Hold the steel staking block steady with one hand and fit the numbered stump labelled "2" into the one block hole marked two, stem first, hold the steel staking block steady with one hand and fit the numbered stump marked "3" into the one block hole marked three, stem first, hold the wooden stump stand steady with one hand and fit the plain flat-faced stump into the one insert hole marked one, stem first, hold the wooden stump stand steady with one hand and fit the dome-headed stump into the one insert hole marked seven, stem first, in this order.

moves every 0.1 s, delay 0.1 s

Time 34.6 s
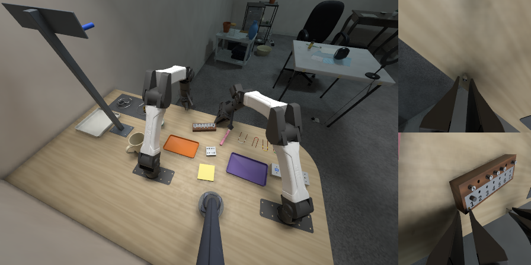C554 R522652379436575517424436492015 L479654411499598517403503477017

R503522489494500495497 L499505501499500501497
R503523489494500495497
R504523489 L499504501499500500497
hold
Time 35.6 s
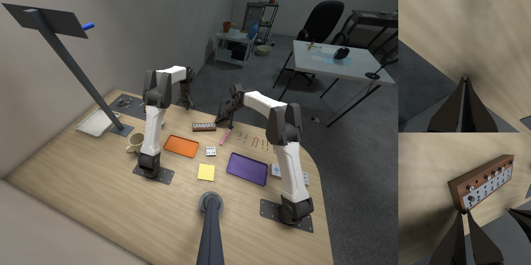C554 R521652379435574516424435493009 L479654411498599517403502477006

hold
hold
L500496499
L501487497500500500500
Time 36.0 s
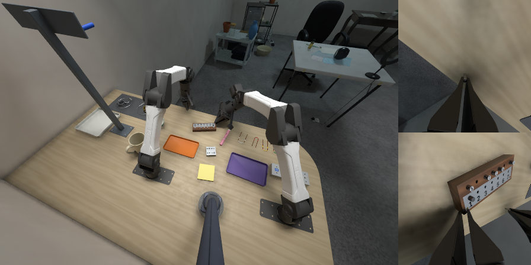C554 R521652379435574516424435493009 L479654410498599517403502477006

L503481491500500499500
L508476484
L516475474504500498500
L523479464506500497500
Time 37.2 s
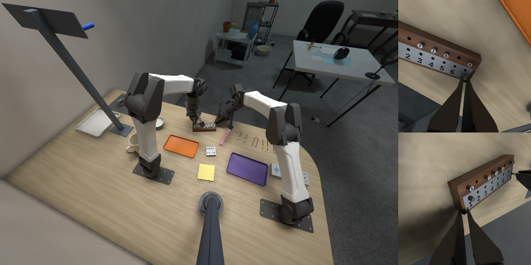C554 R521652379435574516424435493009 L493648373501598517402505481006

hold
L500497501
hold
L501498501502498499500
L502499502501497499500
L501501501500497500500
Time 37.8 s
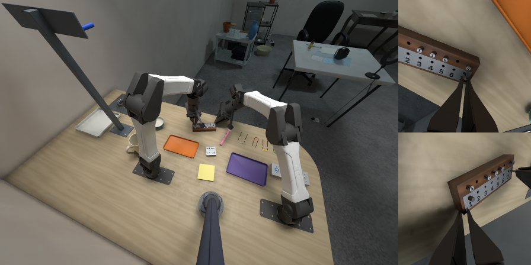C554 R521652379435574516424435493009 L493648373501599517402505480006

L500504500499498501500
L500506500498499501500
L500508499498500502500
hold
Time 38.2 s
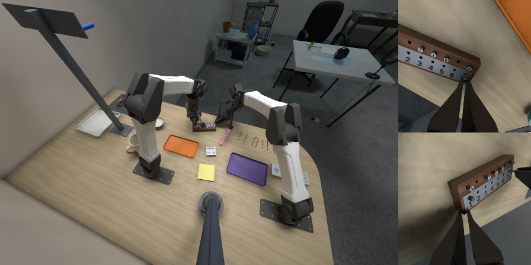C554 R521652379435574516424435493009 L493649373501599516402504479006

hold
L499499502501496500500
L499493504503494499500
L500494503
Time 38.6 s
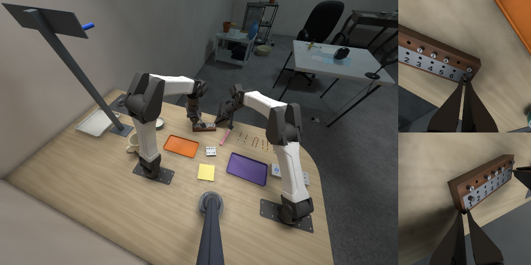C554 R521652379435574516424435493009 L493649373500599517403505476006

L500497502502498500500
L499502501501499501500
L497505500499499502500
L497508500
L497510499498499503500
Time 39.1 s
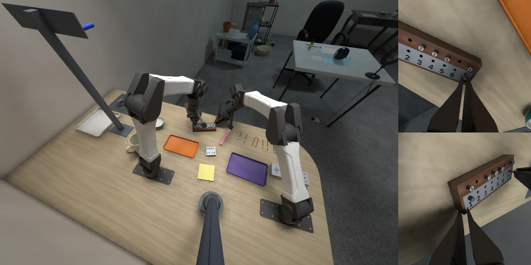C554 R521652379435574516424435493009 L493649373500599517403504475006

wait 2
L498507499498499502500
hold
L497507499498499502509
L498509500499499502500
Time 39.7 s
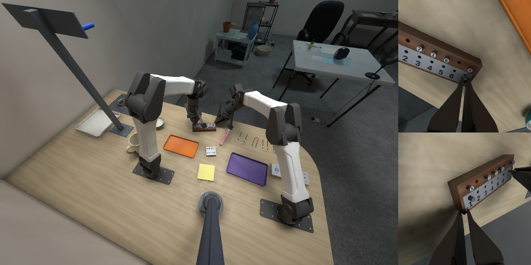C554 R521652379435574516424435493009 L493650373499599516403504474006

L500511499500500502500
L498513499499499502500
L497514497498499503500
hold
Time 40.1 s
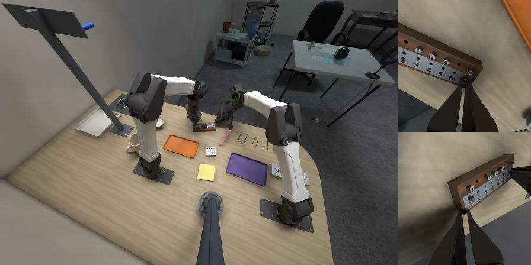C554 R521652379435574516424435493009 L493652373499599516403503474006

hold
L498505499499500501510
L499502500499500501507
L500502500500500501500
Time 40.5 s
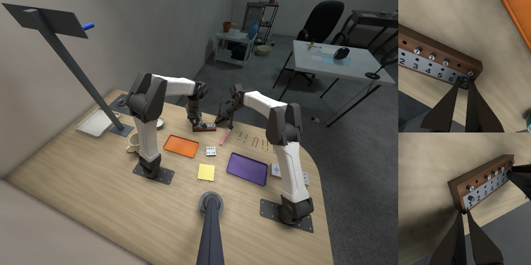C554 R521652379435574516424435493009 L493652373499599516403503474013

hold
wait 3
R506500495498500497507 L499491498
R507479498501500500516 L497479496499500501512
R508472491501499501500 L495472494
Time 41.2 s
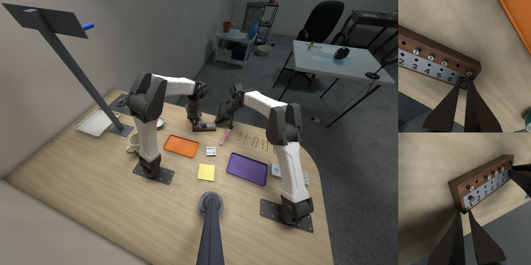C554 R523651379435574516424435494025 L492650372497599514403501474022

R510468486502500501500 L494468493501500500500
R514464479504500501500 L492463490
R517463475505500502500 L492459489
R516469473 L494461493503500498500
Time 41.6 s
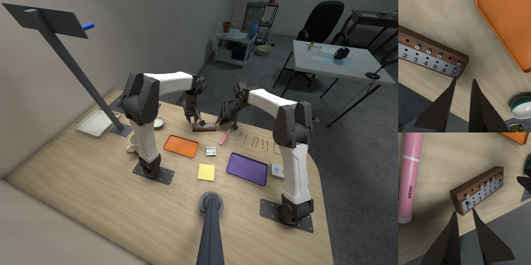C554 R527641370434574516425435493025 L489638368497599513403500474025

R512479475 L497468498504500497500
R507488482501500500500 L499479500
hold
L499492501502500499500
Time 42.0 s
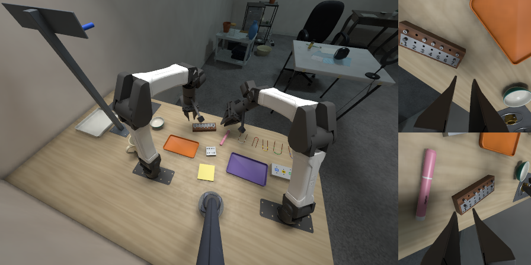C554 R530637364434574516425435493025 L489631367499599516403503474025

L499493501
hold
L499494500
hold
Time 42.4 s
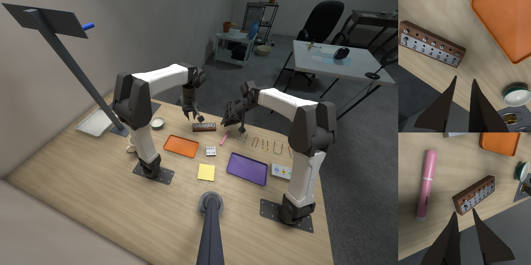C554 R530637364434574516425435493025 L489631367499599516403503474025

hold
hold
hold
hold
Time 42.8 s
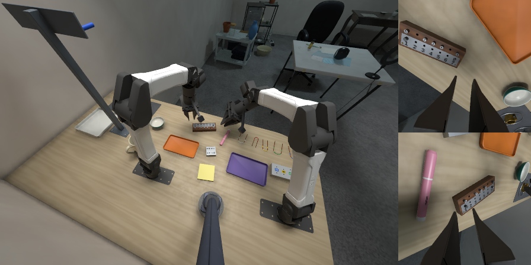C554 R530637364434574516425435493025 L489631367499599516403503474025

hold
hold
hold
hold
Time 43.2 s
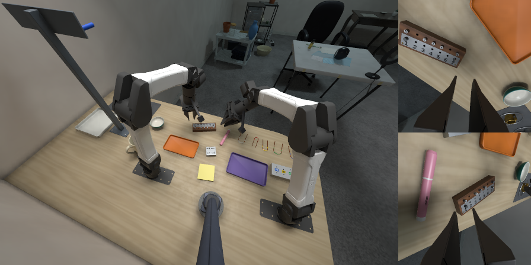C554 R530637364434574516425435493025 L489631367499599516403503474025

done
